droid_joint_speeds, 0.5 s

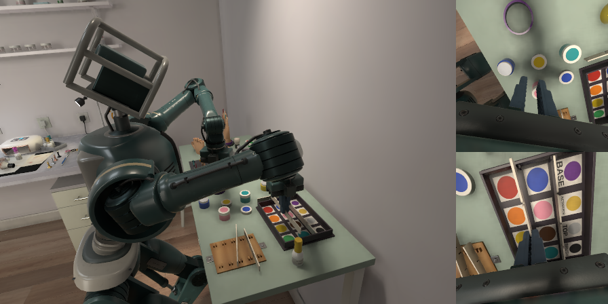R joints 111 19 -122 92 -70 65 -28, 475 -77 59, 0 0 -100, 100 1 0, 2. L joints 116 35 -106 132 -74 76 -32, 296 98 121, 0 0 -100, 83 -56 0, 18. Torso joints 293. Base. Camera 145 -714 596, 21 89 -41, 96 -26 -7

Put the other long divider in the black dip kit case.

[-0.05, 0.05, -0.01, 0.02, -0.03, -0.07, -0.02, 1.00, 0.00, 0.00, 0.00, 0.00, 0.00, 0.00, 0.00, 0.84, 0.000, 0.000, 0.000, 0.000]
